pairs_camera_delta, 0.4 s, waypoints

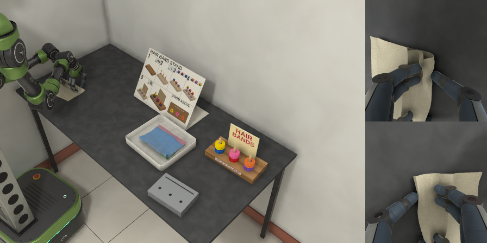R -621 -203 2276, -7 79 60, -58 46 -67, 28, tips 0 -23 145, 12 22 147, -12 22 147. L -717 -251 2330, -7 80 60, 56 -47 68, 16, tips 0 16 144, 12 -16 145, -12 -17 145. Base. Camera 2214, 0 -73 -69

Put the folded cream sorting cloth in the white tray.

R: position x=-1 y=+3 z=+1 rotation rx=+0.0 ry=-0.4 rz=-0.3 grip=-3 thumb thumb_x=+0 thumb_y=+2 thumb_z=+1 index index_x=+0 index_y=-3 index_z=+0 middle middle_x=+0 middle_y=-3 middle_z=+0 | L: position x=-1 y=+1 z=+2 rotation rx=+0.3 ry=+0.1 rz=+0.0 grip=+2 thumb thumb_x=+0 thumb_y=+0 thumb_z=+0 index index_x=+0 index_y=+0 index_z=+1 middle middle_x=+0 middle_y=-1 middle_z=+1 | base forward=+0 left=+0 turn_left=+0.0
